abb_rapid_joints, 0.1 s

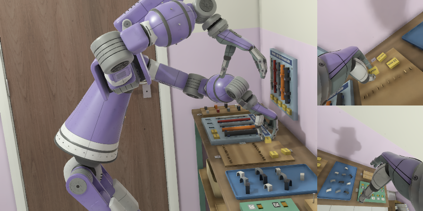R joints 41 112 9 110 96 -76 39, 423 -414 359, 0 0 -100, 96 -29 0, 96, tips 15 -12 123, 21 106 124, 4 106 125, -13 107 122. L joints 87 5 -71 81 26 -84 64, 575 -87 42, 0 0 -100, -100 6 0, 8, tips 15 -30 124, 16 -62 125, 7 -44 67, -10 -41 60. Torso joints 442. Base. Camera 154 -1756 626, 1 97 -25, 100 -3 -8
T_ROB_R: MoveAbsJ [40.8,111.8,9.1,110.0,96.5,-76.5,39.4], vmax, fine, tool0;
T_ROB_R: g_MoveTo 96.0;
T_ROB_R: Set_thumb [15.0,-12.0,123.1];
T_ROB_R: Set_index [21.1,105.6,124.2];
T_ROB_R: Set_middle [4.0,106.3,125.3];
T_ROB_R: Set_ring [-12.5,106.7,121.6];
T_ROB_L: MoveAbsJ [87.0,5.0,-71.0,80.9,26.4,-83.5,64.1], vmax, fine, tool0;
T_ROB_L: g_MoveTo 7.7;
T_ROB_L: Set_thumb [15.2,-30.4,124.0];
T_ROB_L: Set_index [16.0,-62.2,125.2];
T_ROB_L: Set_middle [6.8,-44.0,67.1];
T_ROB_L: Set_ring [-10.1,-40.6,59.7];
Set_torso [442.4];
Set_base [0.0,0.0,0.0];

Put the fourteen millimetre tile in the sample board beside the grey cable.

T_ROB_R: MoveAbsJ [40.9,111.9,9.2,110.0,96.5,-76.5,39.4], vmax, fine, tool0;
T_ROB_R: Set_thumb [14.9,-12.0,123.1];
T_ROB_L: MoveAbsJ [86.1,13.0,-70.6,93.2,27.9,-87.9,66.2], vmax, fine, tool0;
T_ROB_L: g_MoveTo 0.0;
T_ROB_L: Set_thumb [16.3,-43.8,120.3];
T_ROB_L: Set_index [17.8,-48.8,120.9];
T_ROB_L: Set_middle [6.7,-44.0,64.5];
T_ROB_L: Set_ring [-10.1,-41.1,58.0];
Set_base [0.0,0.3,0.0];
